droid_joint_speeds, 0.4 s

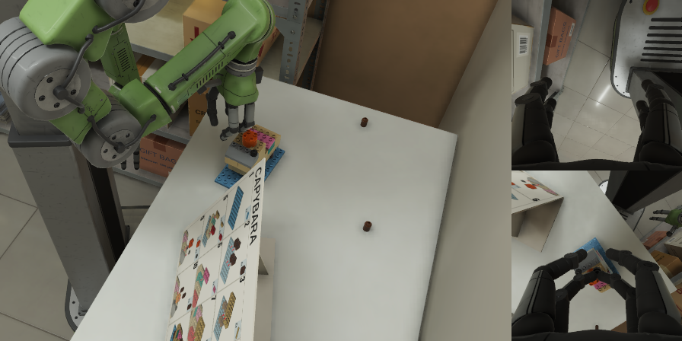R joints -37 -54 65 99 112 160 34, 231 -75 968, -12 -6 -99, -41 91 0, 26, tips 18 -21 146, 18 21 147, -18 8 142, -18 -7 142. L joints -20 -17 -10 33 154 17 -53, -26 261 525, -8 13 -99, 0 -99 -13, 126, tips 18 74 147, 18 -74 147, -18 -74 147, -18 74 147. Torso joints 822. Base. Camera 172 -843 1815, 10 61 -79, 99 -8 6

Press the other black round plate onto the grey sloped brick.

[0.09, 0.10, -0.25, 0.11, 0.23, -0.17, 0.57, 0.79, 0.000, 0.000, 0.000, 0.000, 0.000, 0.000, 0.000, 0.000, 0.000, 0.000, 0.000, 0.000, 0.00, -0.02, 0.01, 0.03, 0.02, 0.02, -0.03, 0.00, 0.000, 0.000, 0.000, 0.000, 0.000, 0.000, 0.000, 0.000, 0.000, 0.000, 0.000, 0.000, -0.002, 0.000, 0.000, 0.000]
